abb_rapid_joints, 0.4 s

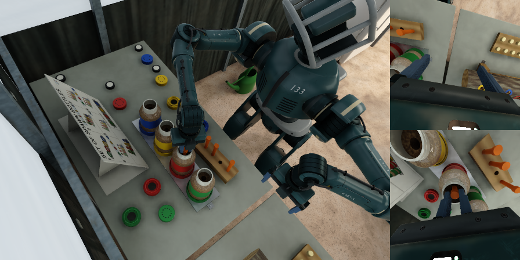R joints 106 16 -103 81 107 -84 -3, 497 -38 175, -1 0 -100, -91 41 1, 19. L joints 108 66 -86 119 106 -104 55, 369 278 242, 0 0 -100, 0 100 0, 110. Torso joints 353. Base. Camera 798 262 996, -39 -36 -85, -80 59 12
T_ROB_R: MoveAbsJ [106.2,15.6,-103.3,80.7,107.2,-84.4,-3.1], vmax, fine, tool0;
T_ROB_R: g_MoveTo 19.0;
T_ROB_L: MoveAbsJ [107.6,66.1,-86.0,118.8,106.3,-103.9,55.1], vmax, fine, tool0;
T_ROB_L: g_MoveTo 110.0;
Set_torso [353.0];
Set_base [0.0,0.0,0.0];

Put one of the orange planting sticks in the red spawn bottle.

T_ROB_R: MoveAbsJ [105.6,15.7,-103.5,81.1,106.6,-83.9,-2.9], vmax, fine, tool0;
T_ROB_R: g_MoveTo 16.2;
